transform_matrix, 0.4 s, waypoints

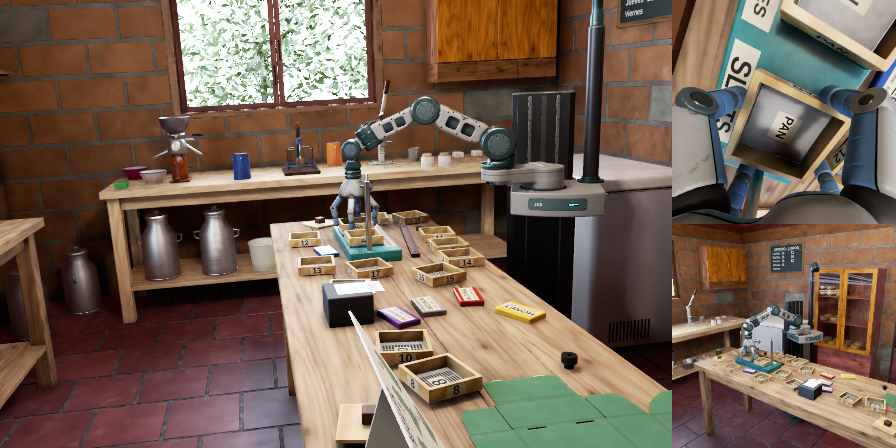R 187 -644 77, 0 0 -100, 10 -99 0, 115, tips 0 -67 157, 67 0 158, 0 68 158, -67 0 157. Base. Camera 2258 -58 567, -93 -30 -22, -29 96 -5
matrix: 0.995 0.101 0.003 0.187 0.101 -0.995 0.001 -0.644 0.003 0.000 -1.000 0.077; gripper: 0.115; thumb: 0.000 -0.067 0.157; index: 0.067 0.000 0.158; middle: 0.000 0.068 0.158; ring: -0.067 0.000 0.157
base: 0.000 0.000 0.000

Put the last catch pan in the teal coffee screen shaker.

matrix: 0.995 0.101 0.003 0.187 0.101 -0.995 0.001 -0.644 0.003 0.000 -1.000 0.069; gripper: 0.073; thumb: 0.000 -0.051 0.157; index: 0.042 0.003 0.156; middle: -0.001 0.042 0.156; ring: -0.041 0.003 0.155
